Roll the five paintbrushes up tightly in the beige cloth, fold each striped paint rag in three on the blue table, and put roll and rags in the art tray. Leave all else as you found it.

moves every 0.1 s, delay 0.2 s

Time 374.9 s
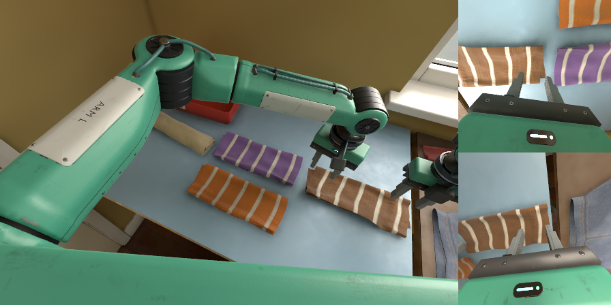C554 R609630302500600500589500454046e662556228 L563629324500600500427500569046e472558329 E504554

R499500502500520500504e500498504 L502501500500519500504
R500501502500520500500 L502501500500519500500
R500502501500520500500 L502502500500519500500
R500499502500519500500 L502499500500520500500e505499498
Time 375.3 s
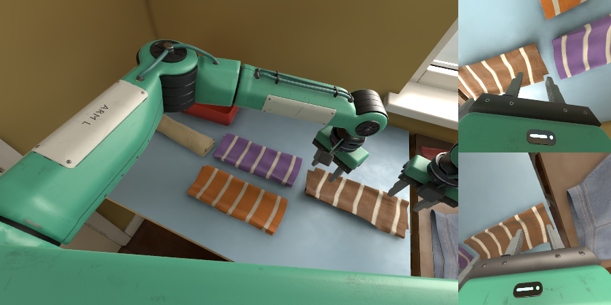C554 R609632302500600500575500434050e662555229 L564631325500600500446500584050e473558329 E504554

R499500502500519500504 L501500500500520500504
R499501502500520500500 L501501500500519499500
R500502501500520500500 L502502501500519499500
R500501502501519500500 L502501501500519500500
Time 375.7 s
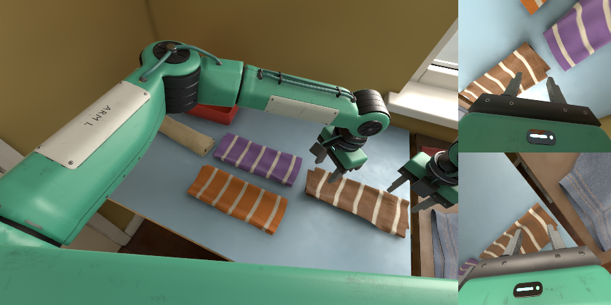C554 R609633304500600500550500413054e662556231 L565632325500600500476500597054e474560329 E504554

R500500502501519500504 L502500500500519500504
R499501501500519500500 L502500500500520500500
R499501501500519500500 L502501501500520500500e504499498
R499501501500520500500 L502501501500519500500
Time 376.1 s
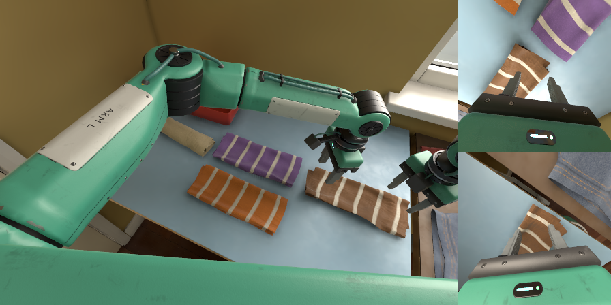C554 R610633305500600500527500404058e662556231 L567632326500600500500500600058e474561328 E504554

R500500501500520500500 L501500500500519500500
R499500501500519500500 L501500500500519500500
R499500501500519500500 L501501500500518500500
R499500501500519500500 L501500500500512499500
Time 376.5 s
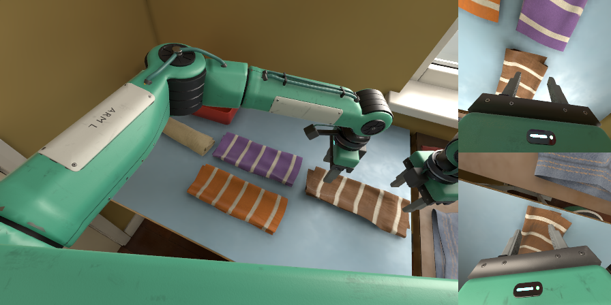C554 R610634305500600500499500400058e662556232 L567632326499600500528501596058e476560328 E504554

R500500501500519500500 L501500500501505499500
R500500501500520500500 L500500500501501500500
R499500500500519500500 L500500499
R499500499500512500500
